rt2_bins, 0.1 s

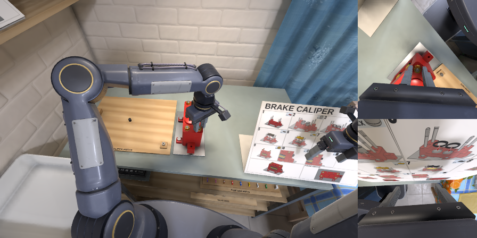R 382 -420 967, 0 1 -100, 12 -99 -1, 92. L 427 11 966, 0 0 -100, -71 70 0, 25. Base. Head 12 50. Camera 48 14 1462, 62 13 -77, 20 -98 0

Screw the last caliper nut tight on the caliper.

0 128 128 128 128 128 128 42 127 127 127 128 128 173 197 128 128 128 128 128
